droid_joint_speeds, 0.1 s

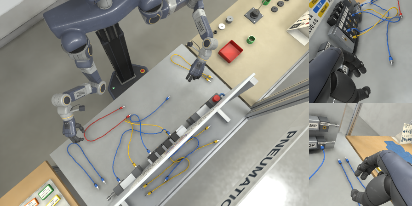R joints 31 23 23 119 17 -95 -5, 414 -455 1101, 32 8 -94, 77 -60 21, 27, tips 15 26 124, 24 68 126, 6 68 125, -10 41 66, -22 39 60. L joints 83 78 -95 97 114 -59 -53, 432 280 1046, 1 -14 -99, -54 83 -12, 27, tips 15 -26 124, 24 -67 125, 6 -68 125, -10 -40 66, -21 -39 60. Torso joints 691. Base. Camera 696 -152 2173, -20 13 -97, 53 85 0

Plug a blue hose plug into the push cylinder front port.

[0.00, 0.00, 0.00, 0.00, 0.00, 0.00, 0.00, 0.72, 0.000, 0.000, 0.000, 0.000, 0.000, 0.000, 0.000, 0.000, 0.000, 0.000, 0.000, 0.000, 0.000, 0.000, 0.000, -0.43, -0.03, -0.08, -0.35, 0.24, -0.28, -0.60, 0.72, 0.000, 0.000, 0.000, 0.000, 0.000, 0.000, 0.000, 0.000, 0.000, 0.000, 0.000, 0.000, 0.000, 0.000, 0.000, 0.001, 0.000, 0.000, 0.00]
